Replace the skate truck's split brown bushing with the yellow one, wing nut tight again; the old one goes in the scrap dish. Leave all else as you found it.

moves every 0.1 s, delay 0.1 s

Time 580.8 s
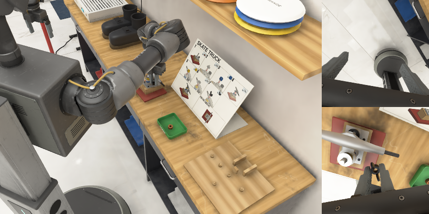C545 R488728521500600500588500452018e510633469 L350683556500600500592500461110e299606525

R483460530
R486472523
R491485516
R496495508
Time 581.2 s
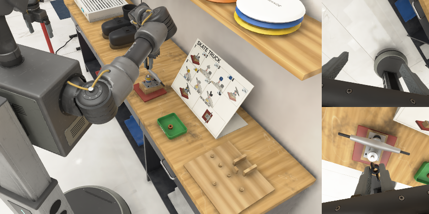C545 R482714532500600499588500452018e498625475 L350683556500600500592500461110e299606525

hold
R501500500
hold
hold
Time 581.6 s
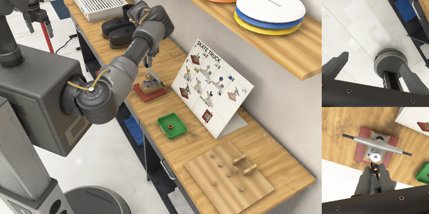C545 R481714533500600500588500452018e495625477 L350683556500600500592500461110e299606525

R500508500
R500517500
R501526499
R500528500
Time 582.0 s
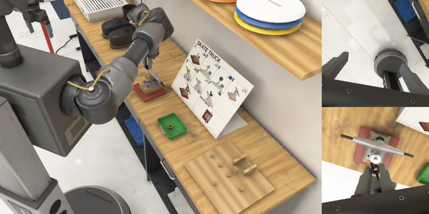C545 R481718533500600499588500452018e495627477 L350683556500600500592500461110e299606525

R500523500501500500500
R500516500
R500510500
R500509499500504500500
